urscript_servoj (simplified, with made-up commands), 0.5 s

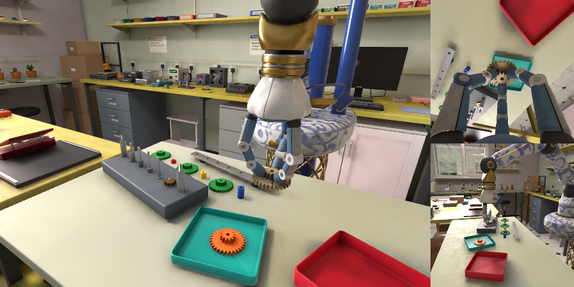R joints -21 42 -6 75 4 64 17, 589 163 143, -1 0 -100, 100 -5 -1, 21, tips 0 -19 146, 16 9 146, -15 9 146. Torso joints 567. Camera 945 296 327, -77 -53 -36, -57 82 1
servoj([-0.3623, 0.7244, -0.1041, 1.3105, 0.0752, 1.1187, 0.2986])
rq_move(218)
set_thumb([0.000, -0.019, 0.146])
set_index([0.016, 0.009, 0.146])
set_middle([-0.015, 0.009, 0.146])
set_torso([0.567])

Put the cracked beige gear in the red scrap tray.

servoj([-0.5296, 0.9063, -0.0838, 1.0306, 0.0738, 1.2120, 0.4987])
rq_move(244)
set_thumb([0.000, -0.010, 0.142])
set_index([0.003, 0.001, 0.140])
set_middle([-0.002, 0.002, 0.139])
